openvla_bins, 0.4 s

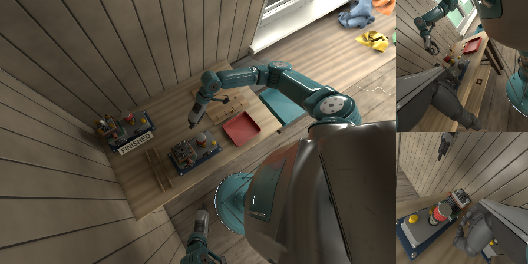R -5 -43 873, 2 35 94, -66 71 -25, 3, tips 18 33 107, 19 58 108, 7 44 65. L 19 349 744, 3 35 94, -5 94 -35, 64, tips 15 7 124, 15 -100 125, 7 -44 75. Base. Camera 993, -3 -35 -94

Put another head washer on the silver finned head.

108 191 74 125 103 60 1 128 127 128 128 129 128 128 128 129 128 128 128 128 128 128 172 128 128 128 128 128 128 128 128 128 128 128 128
